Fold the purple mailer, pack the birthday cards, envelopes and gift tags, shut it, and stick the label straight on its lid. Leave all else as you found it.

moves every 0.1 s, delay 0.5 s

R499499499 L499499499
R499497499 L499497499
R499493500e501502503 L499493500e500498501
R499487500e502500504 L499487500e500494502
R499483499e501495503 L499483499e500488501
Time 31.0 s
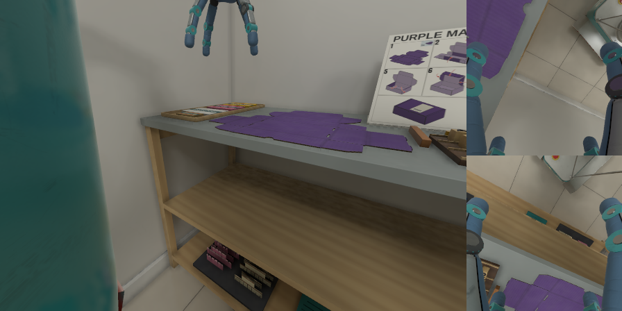C521 R550474275499600500439499579126t500427623i572500623m500572623r428500623e590433215 L497485348499600500562500421126t500573623i573500623m500427623r427500623e426444345 E552522

R499479499e500491503 L500479499e501485501
R499475499e499488503 L500475499e501484501
R500474499e498485502 L499474500e501483501
R500477500e499486501 L499477499e500483501
R499477500e498485501 L500477499e500482501
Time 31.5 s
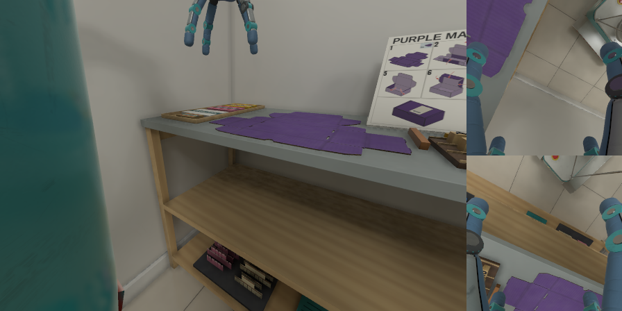C522 R550474275499600500439499579126t500427623i572500623m500572623r428500623e590435216 L497485348499600500562500421126t500573623i573500623m500427623r427500623e426445346 E552522

R499479500e499484501 L500479499e500483500
R499479499e499484500 L499479499e500483501
R499478499e499484500 L499478500e500483501
R499479499e499484501 L499479500e500482500
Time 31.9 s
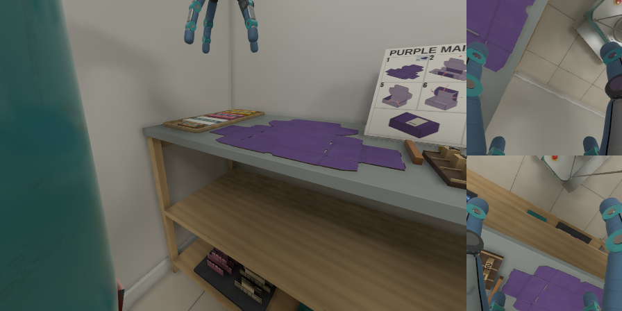C521 R550473275499600500439499579126t500427623i572500623m500572623r428500623e590439217 L497483348499600500562500421126t500573623i573500623m500427623r427500623e427447346 E552522

R500479500e499484501 L500479499e500483500
R500479500e499484501 L500479499e501483501
R499478499e499483501 L500478500e500483501
R499479499e500483500 L499479500e500482500
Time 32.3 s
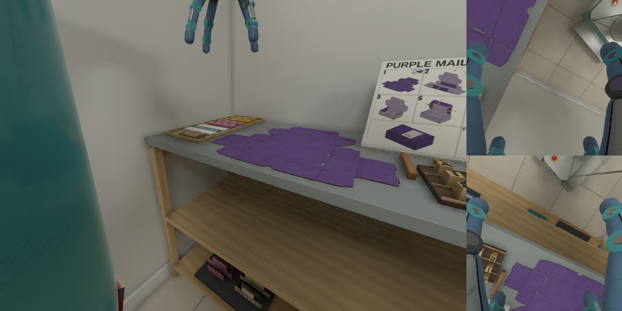C521 R551473275499600500439499579126t500427623i572500623m500572623r428500623e589441218 L497484348499600500562500421126t500573623i573500623m500427623r427500623e427449347 E552522

R500479500e499484501 L499479499e500483500
R500480500e499485501 L499480499e500484501
R499480500e500484501 L500480500e501484501
R499479499e500483501 L500479500e501483501
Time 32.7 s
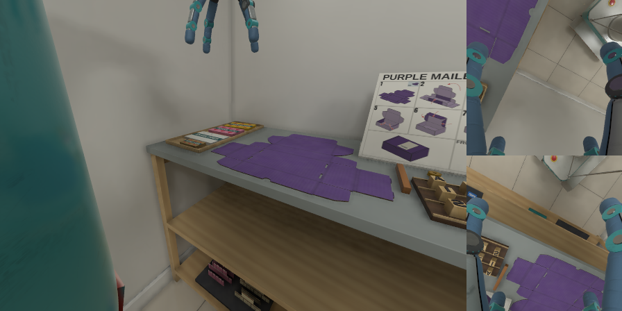C521 R551473275499600500439499579126t500427623i572500623m500572623r428500623e589443218 L497484348499600500562500421126t500573623i573500623m500427623r427500623e428450347 E552522

R499478499e499483501 L500477499e501482501
R499478499e499484501 L499478499e501483501
R500479500e500485502 L499479500e501484501
R500479500e500485502 L499479500e501484502
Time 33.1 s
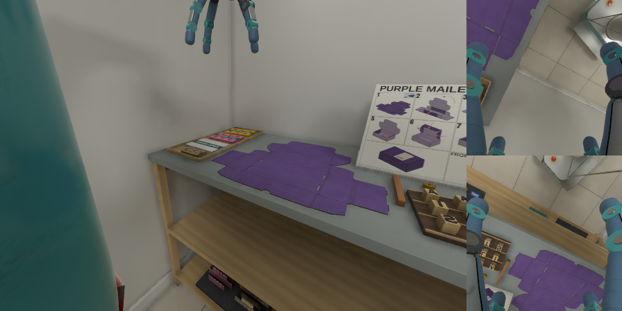C521 R551473275499600500439499579126t500427623i572500623m500572623r428500623e588445219 L497484348499600500562500421126t500573623i573500623m500427623r427500623e428451347 E552522

R500481499e501485502 L500481499e500484501
R499485499e501488501 L500485499e500486501
R499490500e500494502 L499490499e500493501
R499494500e500500502 L499495500e501500502
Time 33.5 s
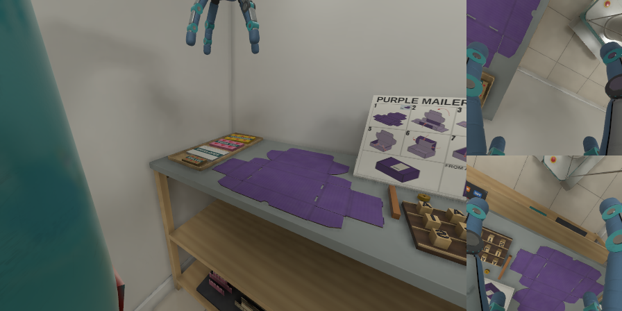C521 R551474275499600500439499579126t500427623i572500623m500572623r428500623e588446219 L497484348499600500562500421126t500573623i573500623m500427623r427500623e429453348 E552522

Re500501501
hold
hold
hold
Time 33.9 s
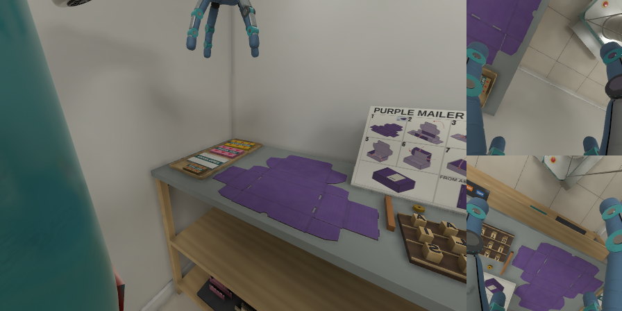C521 R551475275499600500439499579126t500427623i572500623m500572623r428500623e588449220 L497486348499600500562500421126t500573623i573500623m500427623r427500623e429455348 E552522

E499500
E486501
E459504
E426507
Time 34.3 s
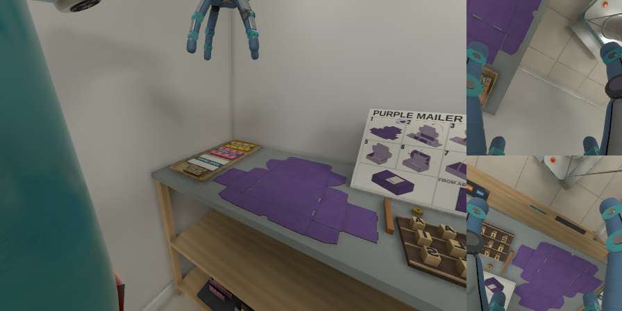C521 R551476275499600500439499579126t500427623i572500623m500572623r428500623e588451220 L497487348499600500562500421126t500573623i573500623m500427623r427500623e430457349 E552522

E394509
E370511
E359512
E361512
E377511
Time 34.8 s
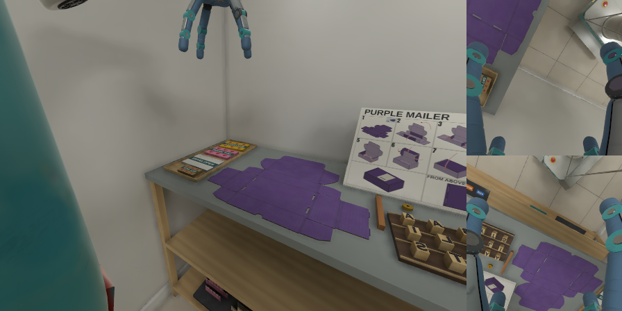C522 R548476278499600500435499576126t500427623i572500623m500572623r428500623e588451225 L491487348499600500566500425126t500573623i573500623m500427623r427500623e423457345 E549522

E405509
E441506
hold
hold
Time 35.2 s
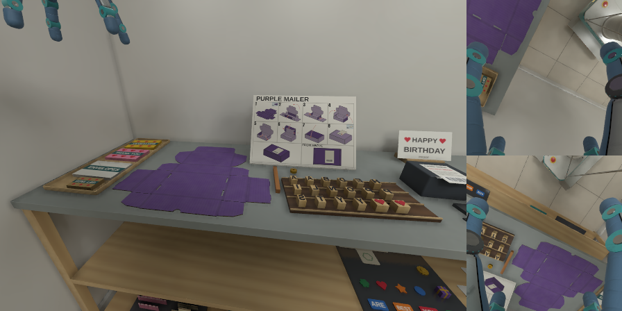C524 R518475295499600500406499535126t500427623i572500623m500572623r428500623e578450268 L433486328499600499594500466126t500573623i573500623m500427623r427500623e376456293 E520524

hold
hold
hold
hold
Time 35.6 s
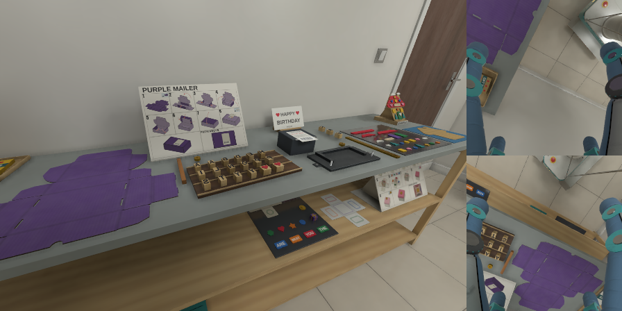C527 R486474295499600499400499490126t500427623i572500623m500572623r428500623e552449298 L395485288500600499599500511126t500573623i573500623m500427623r427500623e359455231 E494527

E502500
E516504
E543513
E577524
E607534
E625539
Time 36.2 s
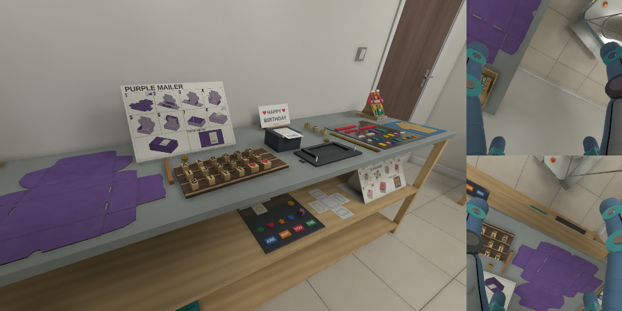C527 R483474295499600499401499486126t500427623i572500623m500572623r428500623e549449300 L393484284500600499599500514126t500573623i573500623m500427623r427500623e359455226 E492527

R500499499 E628540
E613535
E583526
hold
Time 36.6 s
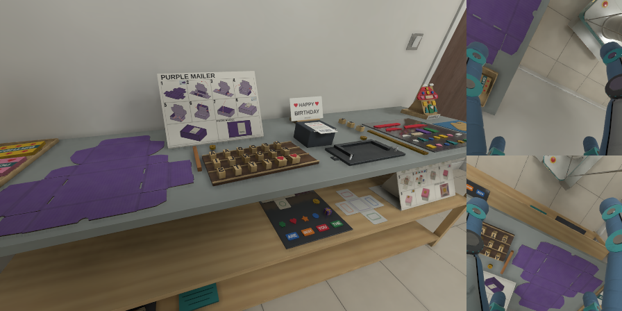C530 R497472297499600500400499506126t500427623i572500623m500572623r428500623e563447289 L407483305500600499600500494126t500573623i573500623m500427623r427500623e362453254 E504531

hold
hold
hold
hold
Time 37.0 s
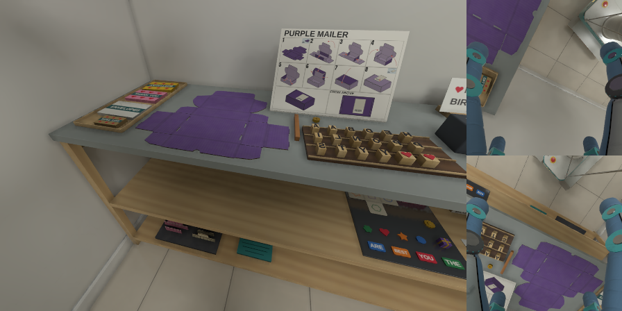C540 R533469291499600500417499555126t500427623i572500623m500572623r428500623e586443251 L458479343499600500584500446126t500573623i573500623m500427623r427500623e394450321 E533540

hold
hold
hold
R501500500501501500500
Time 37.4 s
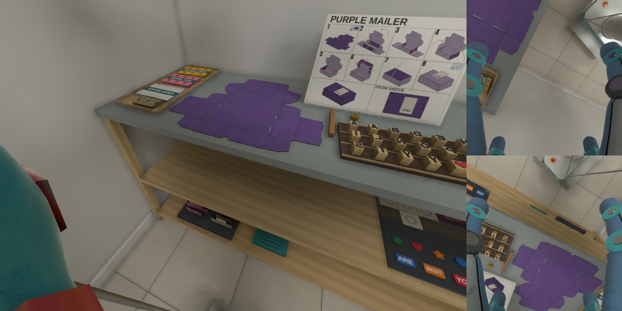C542 R539468287499600500423499564126t500427623i572500623m500572623r428500623e588443242 L471479347499600500577500437126t500573623i573500623m500427623r427500623e405449333 E540542

R503504501501502500500
R507508502502503501500e507514500
R510512503503505502500e510518499
R514516504504507502500e514522496
R517520504505509502500e516527495
R518524504506510503500e517530493
R521527504506512503500e519535490
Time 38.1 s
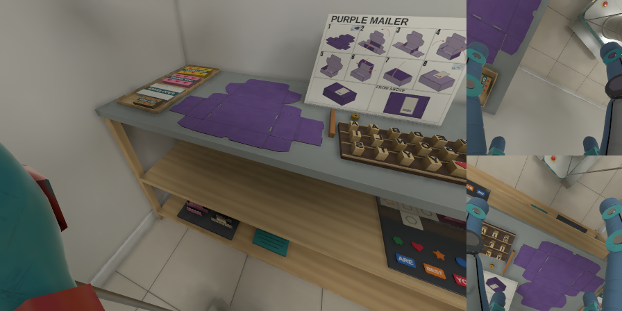C542 R540469288499600501425499566126t500427623i572500623m500572623r428500623e588443241 L471479347499600500577500436126t500573623i573500623m500427623r427500623e405449333 E540542

R523531503507514503500e519540487
R524532502508515504500e519542483
R525536499508517504500e519545479
R526534497509518504500e516547476
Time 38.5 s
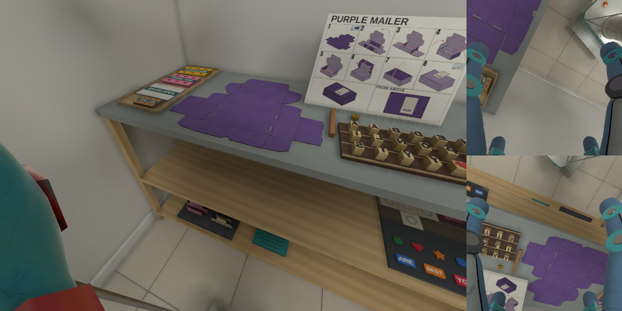C542 R547477290496600508433492573126t500427623i572500623m500572623r428500623e594453240 L471479347499600500577500436126t500573623i573500623m500427623r427500623e405449333 E540542

R527536494509519505500e514548472
R527536491510520505500e512548467
R527536488510521504500e509548463
R526534484510522504500e505547460
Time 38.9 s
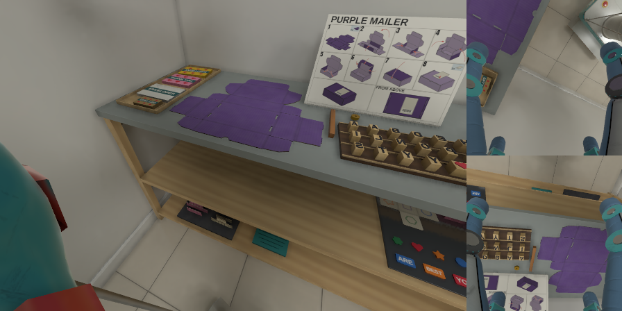C542 R557492291494598519450480585126t500427623i572500623m500572623r428500623e602470234 L471479347499600500577500436126t500573623i573500623m500427623r427500623e405449333 E540542

R525531481510522504500e502544458
R524529478510522503500e499541456
R522526475509521503500e496536455
R520523473509520502500e493532455
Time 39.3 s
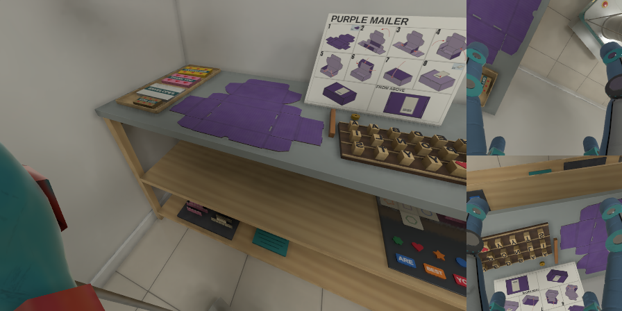C542 R569507289495594535478465591126t500427623i572500623m500572623r428500623e608490222 L471478347499600500577500436126t500573623i573500623m500427623r427500623e405449333 E540542

R519520472509520501500e491528455
R517516471508519501500e490524457
R515512471507517501500e489520460
R512509473507515500500
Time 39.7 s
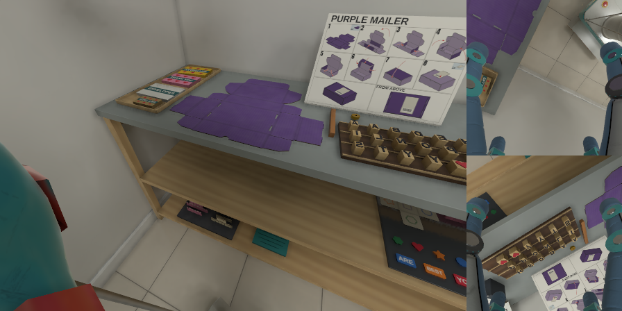C542 R580521281504588548510452587126t500427623i572500623m500572623r428500623e610509204 L471478347499600500577500437126t500573623i573500623m500427623r427500623e405449333 E540542

R510507475507513500500
R508505477506511500500
R507503479505510499500
R505501483503508499500
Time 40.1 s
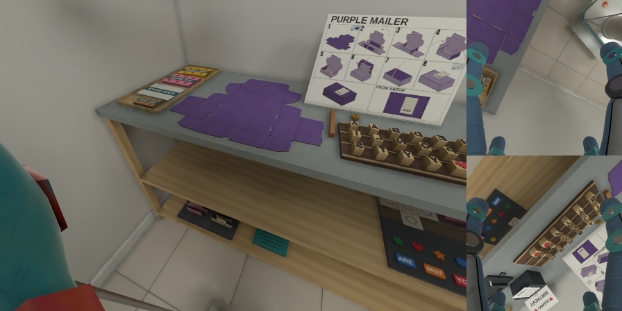C542 R588530269517581556535442574126t500427623i572500623m500572623r428500623e606521185 L471479347499600500577500436126t500573623i573500623m500427623r427500623e405449333 E540542

R503500488502506500500
R502499492502504500500
hold
R500499498
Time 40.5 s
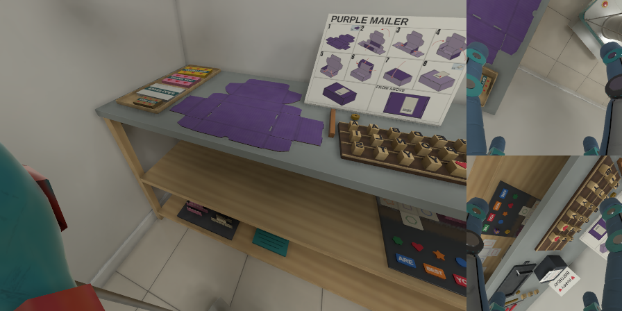C542 R593532258528576559547436560126t500427623i572500623m500572623r428500623e602527170 L471478347499600500577500437126t500573623i573500623m500427623r427500623e405449333 E540542

hold
hold
hold
hold
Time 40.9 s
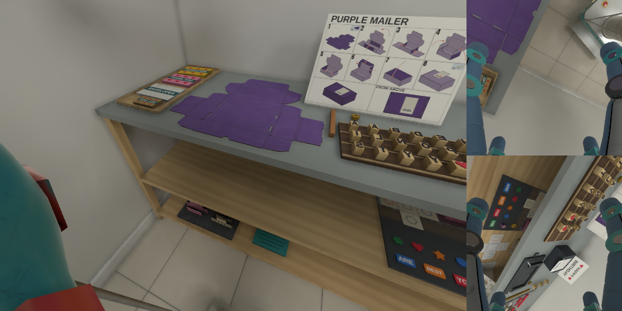C542 R595533254533573559552433554126t500427623i572500623m500572623r428500623e599528163 L471478347499600500577500436126t500573623i573500623m500427623r427500623e405449333 E540542

hold
R499498500
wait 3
L500499499
L502500498499500499500
L506503496498500498500
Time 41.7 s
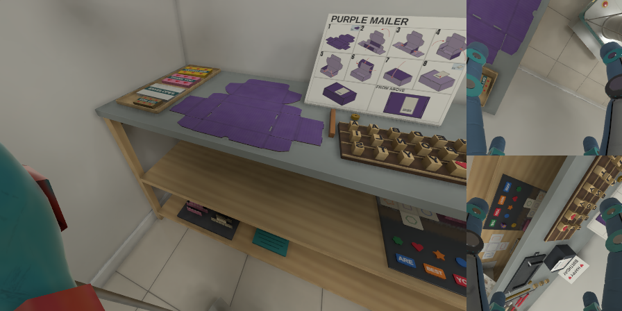C542 R595533254533573559552433554126t500427623i572500623m500572623r428500623e599528163 L471478347499600500577500436126t500573623i573500623m500427623r427500623e405449333 E540542

L510506494496500496500
L515509491495499494500
L519511488493499493500
L523513485491499491500
L527515481488498489500
L530515478486496488500
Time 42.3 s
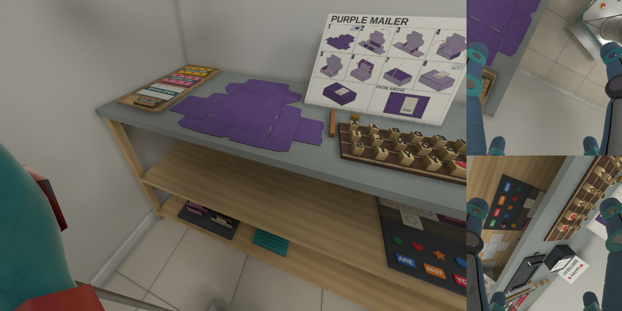C542 R595533254533573559552433554126t500427623i572500623m500572623r428500623e599528163 L472479346501600498577498437126t500573623i573500623m500427623r427500623e405449333 E540542

L532514474483495488500
L534512471481494487500
L535510469478492486500
L536507467475489486500
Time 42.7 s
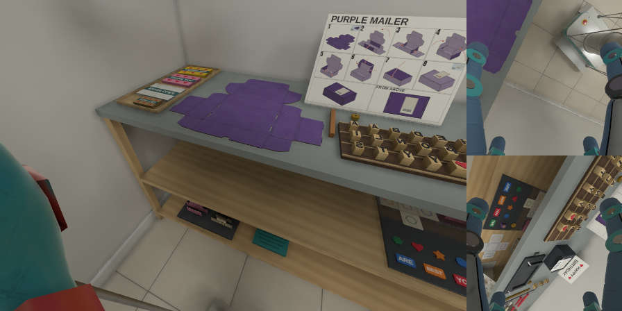C542 R595533254533573559552433554126t500427623i572500623m500572623r428500623e599528163 L481484341511599488577484438126t500573623i573500623m500427623r427500623e407452335 E540542

L536503467471487486500e506532503
L535498469469486487500
L534494473466484488500
R500498499 L532490479463481490500
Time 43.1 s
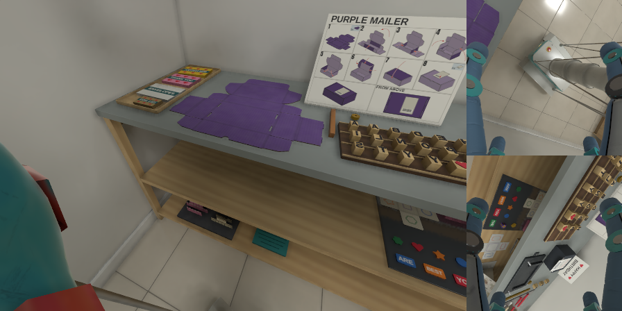C542 R595533254533573559552433554126t500427623i572500623m500572623r428500623e599528163 L495491330530589467576456451126t500573623i573500623m500427623r427500623e410459337 E540542

L530487487460479492500
L527487496458478493500
L524489506455477495500
L520492515453476497500
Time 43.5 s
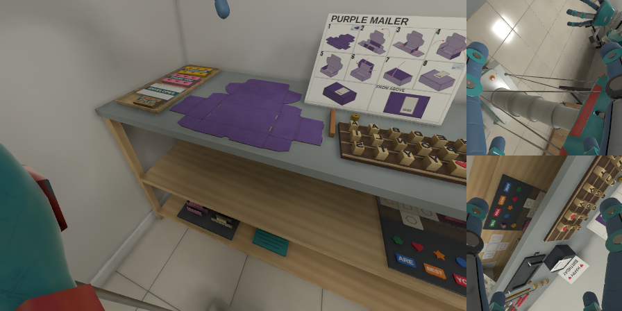C542 R595533254533574559552433554126t500427623i572500623m500572623r428500623e599528163 L511492316554562443570429489126t500573623i573500623m500427623r427500623e412472339 E540542

L515496523453475498500
L511500529454476500500
L508503531454478501500
L506504530456479501500
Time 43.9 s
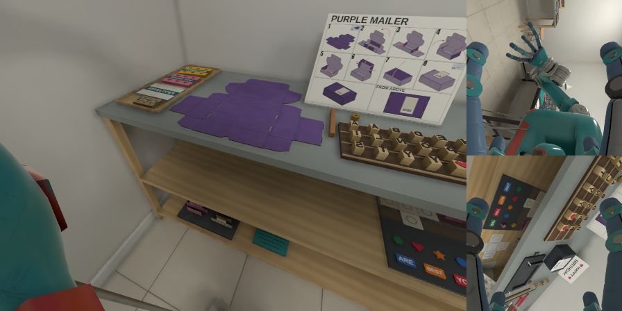C542 R595532253533573559552433554126t500427623i572500623m500572623r428500623e599528163 L525486310578518440554433551126t500573623i573500623m500427623r427500623e413487337 E540542

L504506527458481502500
L502510524459482502500
L499515520460483503500e506514492
L496520516461484503500e505511494
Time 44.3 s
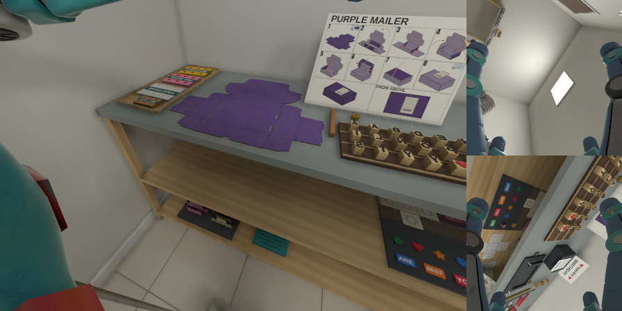C542 R595532253533573559552433554126t500427623i572500623m500572623r428500623e599528163 L533484320595483472525486596126t500573623i573500623m500427623r427500623e411503330 E540542

L493524513462484504500e505511493
L491528509464484505500e506513492
L489529504466485505500e506512493
L487532498467486505500e505511493
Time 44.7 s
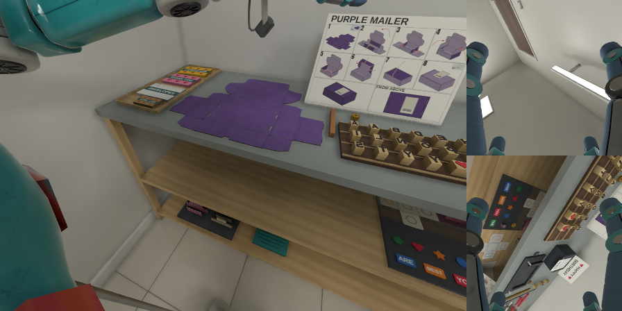C542 R595532253533573559552433554126t500427623i572500623m500572623r428500623e599528163 L535487333597481513497548588126t500573623i573500623m500427623r427500623e413512325 E540542

L486532495470486506500e505510493
L485530492473487507500e506509493
L484528489475488508500e505509494
L483526487477489508500e505508494
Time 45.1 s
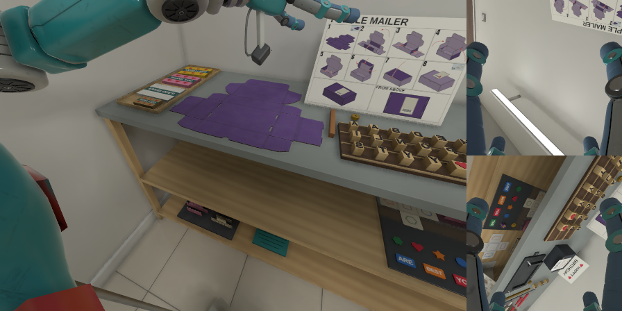C542 R595533253533573559552433554126t500427623i572500623m500572623r428500623e599528163 L532499339591503541477586545126t500573623i573500623m500427623r427500623e415518322 E540542

L483524486479489508500e505508495
L483521486482490507500e504507495
L484518486485492507500e503506495
L485515487487493507500e503505495
